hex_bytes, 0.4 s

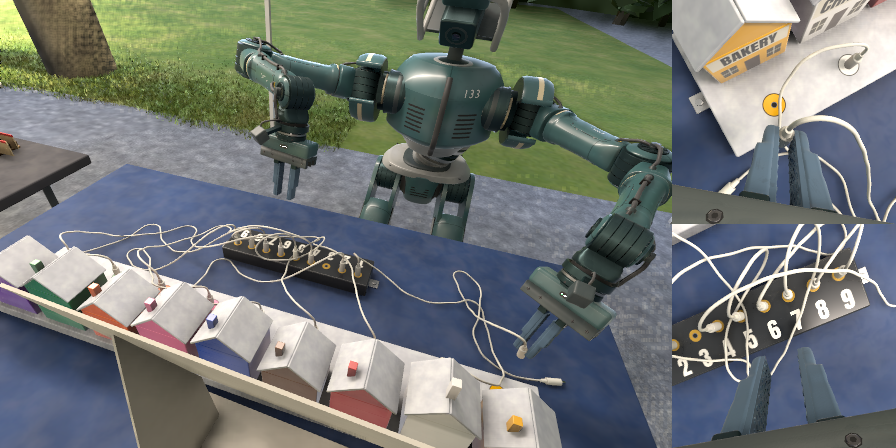R -85 426 653, -11 98 -18, -89 -1 45, 24. L 344 480 322, -36 90 -24, -54 1 84, 10. Base. Camera 597, 4 62 79, 100 -7 0

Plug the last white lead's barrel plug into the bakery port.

800800800800800800C8682485392FA27B0C4BFFFF800800800
